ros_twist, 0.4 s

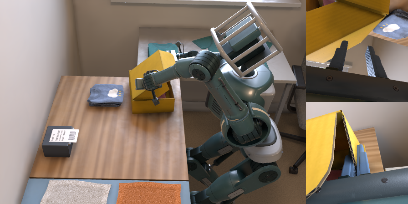R 384 -382 144, 99 10 -7, 10 -99 -1, 3. L 425 -128 188, 13 -72 -68, 99 17 1, 35. Base. Camera 432 1168 1220, -3 -75 -66, -100 1 3

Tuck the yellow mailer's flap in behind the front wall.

right_twist: {linear: {x: 0.000, y: 0.000, z: 0.000}, angular: {x: 0.00, y: 0.00, z: 0.00}}
right_gripper: {position: 0.003}
left_twist: {linear: {x: 0.012, y: 0.004, z: 0.003}, angular: {x: 0.03, y: 0.03, z: 0.00}}
left_gripper: {position: 0.025}
cmd_vel: {linear: {x: 0.000, y: 0.000}, angular: {z: 0.000}}
